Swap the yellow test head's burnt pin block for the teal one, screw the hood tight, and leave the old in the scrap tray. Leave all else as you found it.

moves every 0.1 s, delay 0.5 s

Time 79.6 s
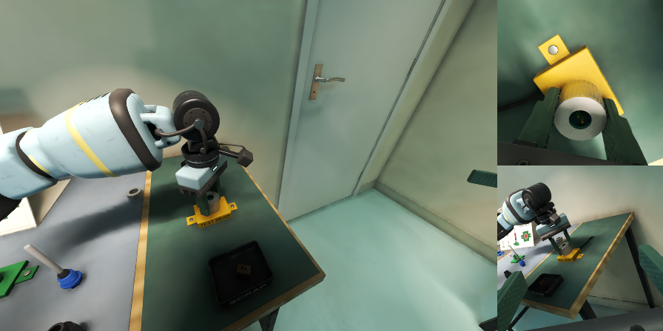C534 R574534291415507553553519583110e623596222 L475572321501600501448501415040e407532287

L501502498498554501500
L501502498498554501500
L501502498499554501500
L501502498499550501500
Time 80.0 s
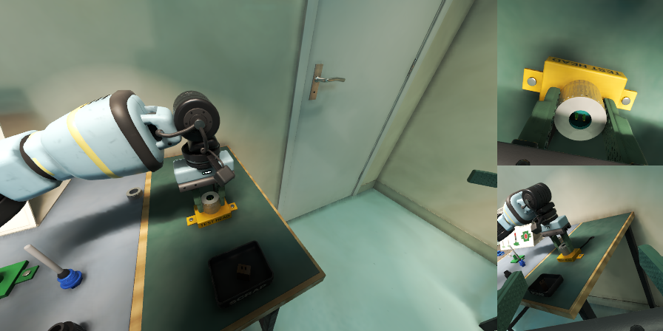C534 R574534291415507553553519583110e623596222 L475572321501600501402501478040e407533287

L500502498499532501500
hold
hold
hold
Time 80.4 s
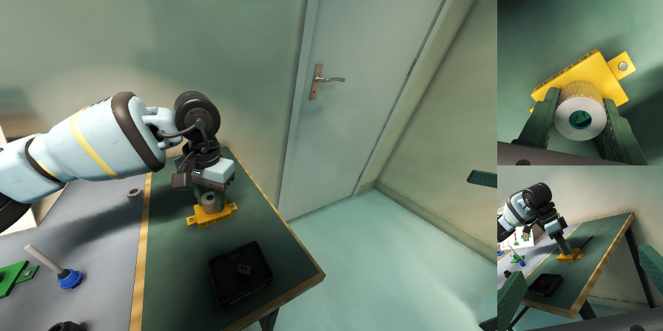C534 R574534291415507553553519583110e623596222 L475572321501600500417500555040e407535288

L500500500500500500500
hold
hold
hold
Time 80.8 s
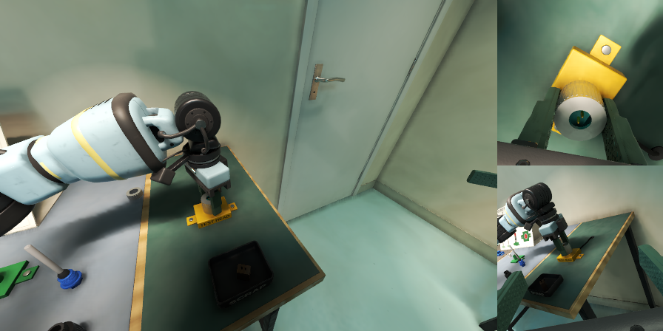C534 R574534291415507553553519583110e623596222 L475572321500600500436500577040e408535288

L500501499500499500512
L500501498500494501500
L500501499500476501500
L501500500500457500500e499485498
L500500500500448500500
L499499500501446500500
L500500500501447500500
L500499501501447500500e500493499
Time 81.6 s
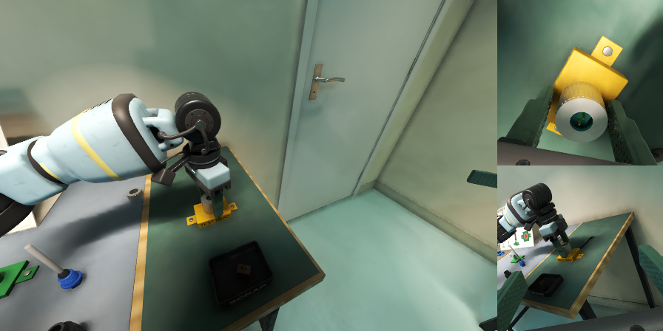C534 R574534291415507553553519583110e623596222 L475573321500600500430500571052e408535288

L500500500500447500500
L500500500500446500500
L500500500501446500500
L500499500501446501500
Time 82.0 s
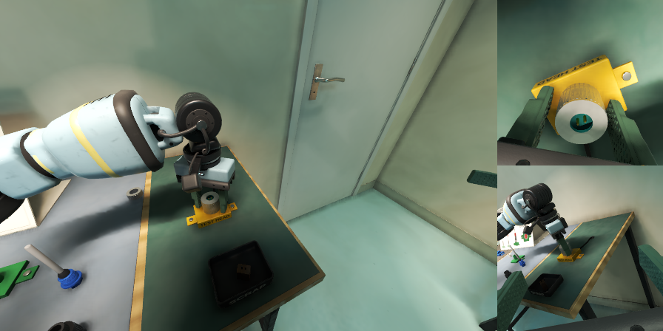C534 R574534291415507553553519583110e623596222 L475573320500600500400500502052e407531287

L500500500501446500500e500493499
L500500500501447500500
L500500500500447500500
L500500500500447500500
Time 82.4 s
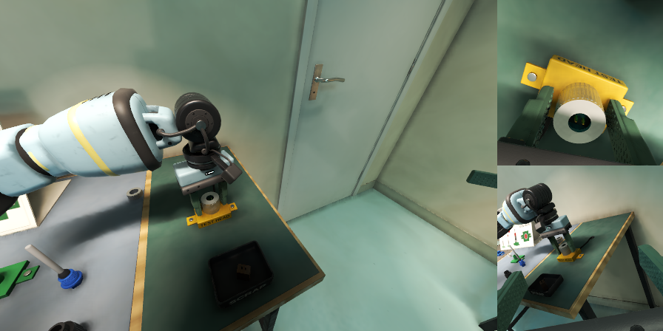C534 R574534291415507553553519583110e623596222 L475573321500600499429500430052e407529287

L500500500501447500500
L500500500501446500500e500490498
L500500500501446500500
L500499501501446500500
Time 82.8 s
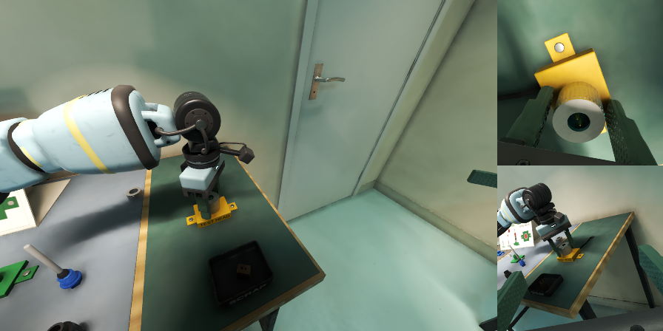C534 R574534291415507553553519583110e623596222 L475572320500600500502500400052e407526286

L500500500500447500500
L500500500500447500500
L500500500501447501500
L500500500501446501500
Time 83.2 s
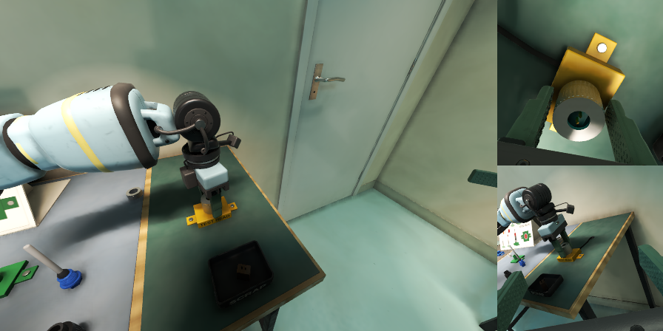C534 R574534291415507553553519583110e623596222 L476572320500600501580500440052e406523285

L500500500500447500500
L500500500500447500500
L500500500501446500500
L500500500501450500500
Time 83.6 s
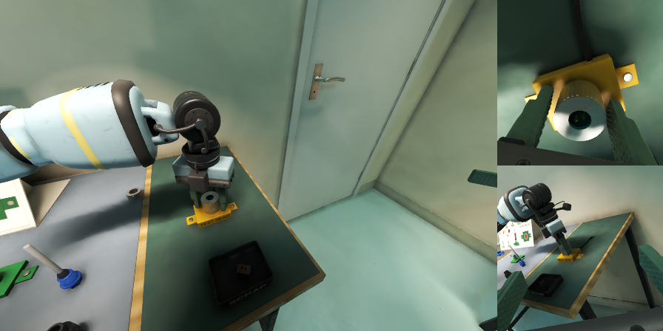C534 R574534290415507553553519583110e623596222 L476572320500600500600500506052e407521285

L499499500500469500500
L500499501500489500500
L500500500
L500501500500500500500
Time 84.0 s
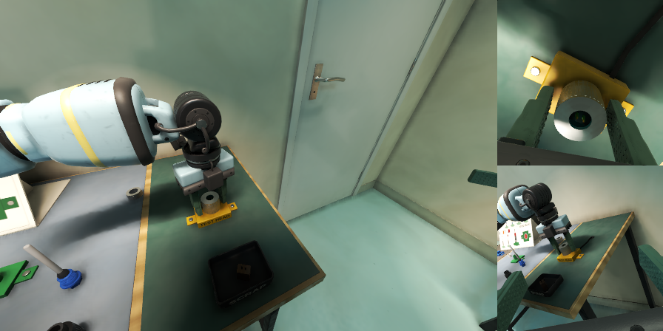C534 R574534290415507553553519583110e623596222 L476573320500600500565500576052e407519284

hold
L500500500500500500460
L500500500500501500460
L500500500500506500460
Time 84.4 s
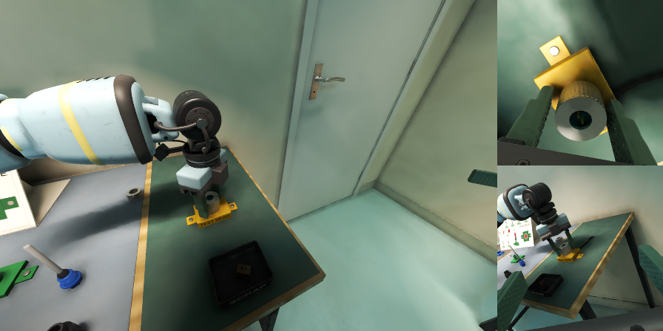C534 R574534290415507553553519583110e623596222 L476572321500600500532500595052e407518284

L500500500500524500490
L500500500500543500490
L500500500499552500490
L500500500499554500500
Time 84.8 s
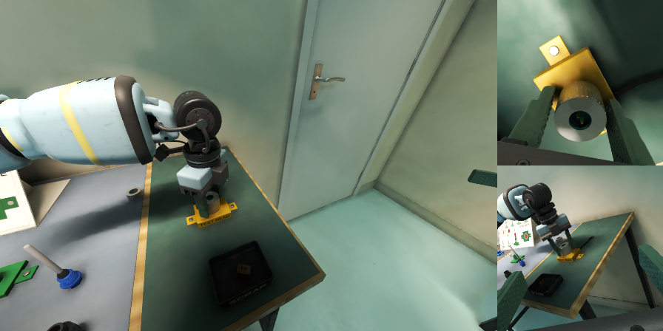C534 R574534291415507553553519583110e623596222 L476572321500600500534500594040e407518284

L500501500499554500500e500505502
L500501500499553500500
L500501500499554500500
L500501499498554501500
